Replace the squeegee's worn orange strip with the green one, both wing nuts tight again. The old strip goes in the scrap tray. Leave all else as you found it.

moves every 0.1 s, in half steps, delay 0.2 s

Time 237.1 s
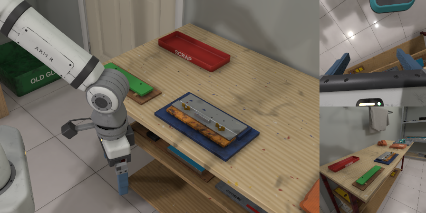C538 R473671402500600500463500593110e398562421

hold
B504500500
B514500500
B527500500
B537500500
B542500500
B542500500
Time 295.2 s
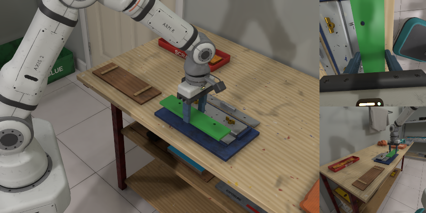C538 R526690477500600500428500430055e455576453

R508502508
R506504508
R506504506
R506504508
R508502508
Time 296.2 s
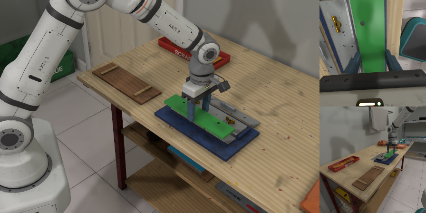C538 R529692481500600500428500430055e459579455

R506504506
R506504506
R504506506
R502508504
R500510502
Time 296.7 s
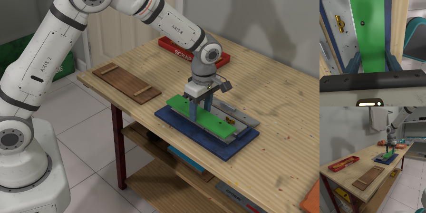C538 R531694483500600500428500430055e460580456

R500510500
R500510500
R500508500
R500510500502500498500
R500510500506500494500
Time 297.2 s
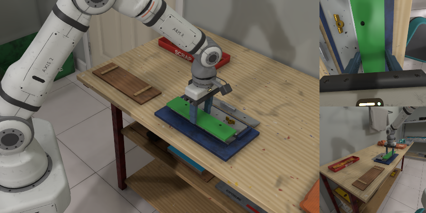C538 R531696483500600500428500430055e462581457

R500510498510500490500
R500508498510500490500
R500508500508500492500
R500506500504500494500
hold
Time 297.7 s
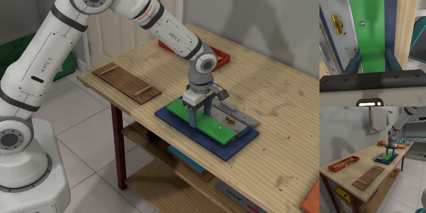C538 R531699483506600506429509430055e461580455

hold
R500498500500500500511
hold
hold
hold
hold
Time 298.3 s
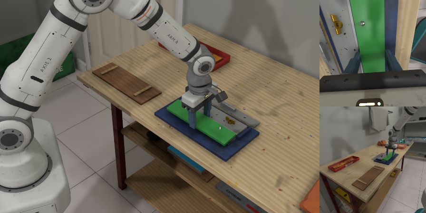C538 R531699483508599507429511431060e460580455

R500492500
R500480500500500500464
R506462506500500502500
R514450514
R533458535498500504500
